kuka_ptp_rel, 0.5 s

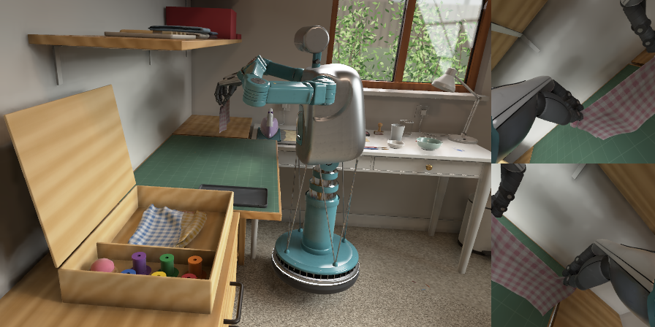R joints 111 34 -84 125 51 -94 87, 519 -93 249, 26 0 -97, 97 0 26, 0, tips 14 37 125, 25 47 124, 9 50 126. L joints 101 32 -74 125 46 -101 81, 520 92 247, 26 0 -97, -97 0 -26, 0, tips 16 -39 125, 25 -51 126, 8 -52 126. Torso joints 236. Base. Camera 315 1774 532, 5 -95 -32, -100 -6 4

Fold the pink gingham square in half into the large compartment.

L: PTP_REL {A1 0.13, A2 -0.20, A3 0.09, A4 -0.04, A5 0.15, A6 -0.21, A7 0.06}
